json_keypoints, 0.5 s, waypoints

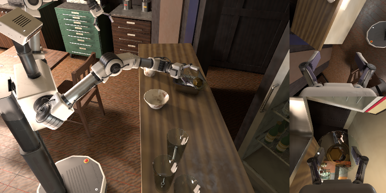R 793 -400 140, 40 -91 7, 17 15 98, 78. L 556 264 208, 34 -38 -86, -93 -2 -36, 96. Camera 146 -1063 779, 35 67 -66, 88 -47 0
{"right": {"points": [744.7, -290.5, 131.5, 784.7, -407.3, 92.2, 801.0, -392.9, 187.4]}, "left": {"points": [515.7, 309.5, 310.8, 501.7, 262.4, 186.9, 610.1, 264.8, 228.1]}}

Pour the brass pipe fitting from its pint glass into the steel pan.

{"right": {"points": [746.4, -285.3, 124.3, 785.9, -405.2, 104.7, 804.8, -380.2, 186.8]}, "left": {"points": [514.8, 309.8, 311.0, 501.0, 262.6, 187.1, 609.4, 265.0, 228.5]}}
